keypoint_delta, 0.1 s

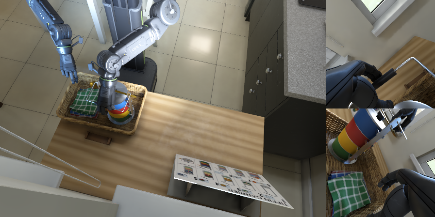R -387 897 577, -16 97 -15, 36 -9 -93, 56, tips 12 5 104, 20 73 105, 5 74 105, -8 34 55, -18 33 50. L -196 818 385, 0 100 0, 22 0 98, 38, tips 13 -14 104, 20 -65 106, 5 -64 106, -8 -34 55, -18 -33 50. Base. Camera 1069, 4 91 42, 100 -4 0

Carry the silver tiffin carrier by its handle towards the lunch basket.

R500493503497500503501499495t500500500i500500500m500500500r500500499l500500500 L501489499500500505498500496t500499500i500500500m500500500r500500500l500500500 B500500500
